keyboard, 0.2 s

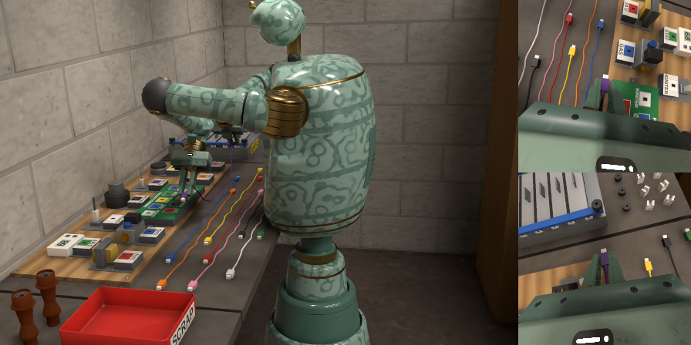R -115 526 2039, 16 75 64, 97 -1 -23, 15. L -232 533 1501, -17 76 -63, -97 -2 24, 15. Base. Camera 641, -1 31 95, 100 4 0

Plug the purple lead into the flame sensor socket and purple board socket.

R> a27 r19 s24 k11 j3 x15 L> a6 r24 w25 i11 l3 x15
